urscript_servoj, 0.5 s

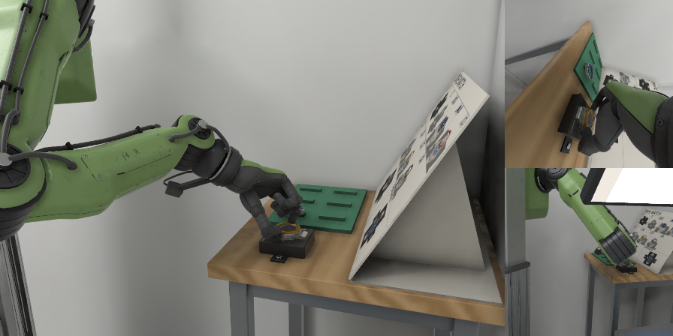R joints -31 50 137 -57 0, 380 -332 31, 35 -56 -75, 85 53 0, 22, tips 16 21 106, 17 72 107, 6 44 72, -10 41 64. Torso joints 715. Base. Camera 58 -939 331, 38 89 -27, 92 -40 -3
servoj([-0.5396, 0.8743, 2.3882, -0.9894, -0.0072])
rq_move(196)
set_thumb([0.016, 0.021, 0.106])
set_index([0.017, 0.072, 0.107])
set_middle([0.006, 0.044, 0.072])
set_ring([-0.010, 0.041, 0.064])
set_torso([0.715])
set_base([0.000, 0.000, 0.0000])

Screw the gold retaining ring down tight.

servoj([-0.4178, 0.7212, 2.3998, -1.2250, 0.0088])
rq_move(236)
set_thumb([0.017, 0.028, 0.105])
set_index([0.018, 0.065, 0.106])
set_middle([0.006, 0.044, 0.067])
set_ring([-0.010, 0.041, 0.059])
set_base([0.000, 0.000, -0.0003])
